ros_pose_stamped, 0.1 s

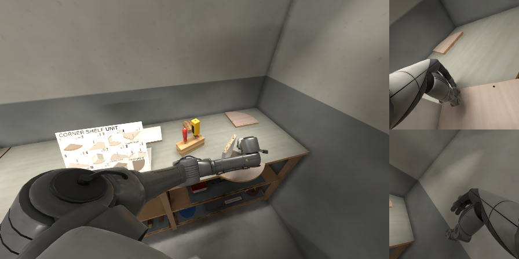R 700 -313 471, 60 -5 -80, 80 5 60, 48, tips 13 18 134, 25 83 135, 7 82 135, -12 83 131. L 772 70 39, 6 2 -100, -93 -36 -6, 0, tips 18 -41 122, 19 -61 124, 7 -49 68, -11 -47 60. Base. Head 31 40. Camera 130 42 713, 66 39 -64, 51 -86 0
right_pose: {position: {x: 0.7004, y: -0.3132, z: 0.4709}, orientation: {x: 0.659, y: 0.681, z: 0.200, w: 0.248}}
right_gripper: {position: 0.0484}
right_thumb: {thumb_x: 0.0133, thumb_y: 0.0182, thumb_z: 0.1339}
right_index: {index_x: 0.0253, index_y: 0.0832, index_z: 0.1353}
right_middle: {middle_x: 0.0070, middle_y: 0.0824, middle_z: 0.1351}
right_ring: {ring_x: -0.0115, ring_y: 0.0835, ring_z: 0.1310}
left_pose: {position: {x: 0.7720, y: 0.0699, z: 0.0386}, orientation: {x: -0.824, y: 0.566, z: -0.018, w: 0.024}}
left_gripper: {position: 0.0000}
left_thumb: {thumb_x: 0.0181, thumb_y: -0.0411, thumb_z: 0.1217}
left_index: {index_x: 0.0192, index_y: -0.0606, index_z: 0.1239}
left_middle: {middle_x: 0.0069, middle_y: -0.0489, middle_z: 0.0675}
left_ring: {ring_x: -0.0115, ring_y: -0.0467, ring_z: 0.0602}
base: {forward: 0.0000, left: 0.0000, turn_left: 0.000}
head: {pan: 0.538, tilt: 0.696}

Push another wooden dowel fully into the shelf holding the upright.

right_pose: {position: {x: 0.7004, y: -0.3133, z: 0.4709}, orientation: {x: 0.659, y: 0.681, z: 0.200, w: 0.249}}
right_gripper: {position: 0.0483}
right_thumb: {thumb_x: 0.0128, thumb_y: 0.0185, thumb_z: 0.1335}
right_index: {index_x: 0.0253, index_y: 0.0833, index_z: 0.1353}
right_middle: {middle_x: 0.0069, middle_y: 0.0825, middle_z: 0.1352}
left_pose: {position: {x: 0.7716, y: 0.0697, z: 0.0358}, orientation: {x: -0.824, y: 0.566, z: -0.018, w: 0.024}}
left_gripper: {position: 0.0005}
left_thumb: {thumb_x: 0.0178, thumb_y: -0.0466, thumb_z: 0.1199}
left_index: {index_x: 0.0198, index_y: -0.0559, index_z: 0.1212}
left_middle: {middle_x: 0.0069, middle_y: -0.0490, middle_z: 0.0676}
base: {forward: -0.0001, left: 0.0000, turn_left: 0.000}
